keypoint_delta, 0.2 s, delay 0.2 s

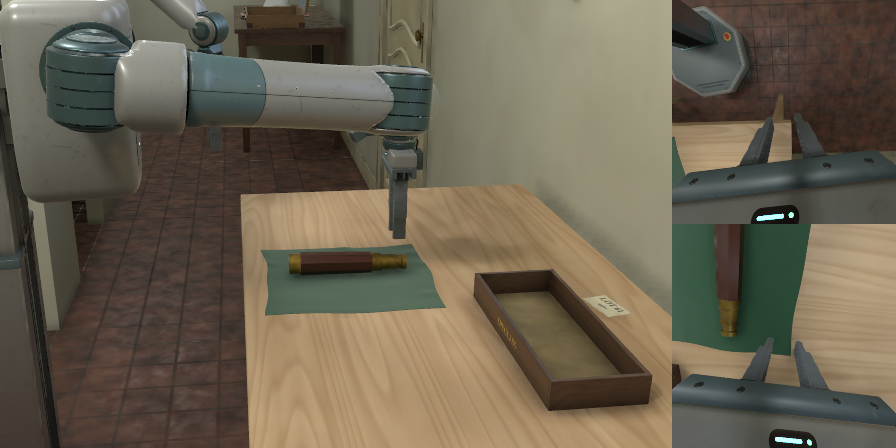R 120 561 1515, 0 100 -2, -9 2 100, 39. L -280 472 1841, 0 100 0, -24 0 97, 39. Base. Camera 605, 0 34 94, 100 0 0

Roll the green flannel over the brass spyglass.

R500501500502499500502499500 L557536476498500500500501500 B500500500
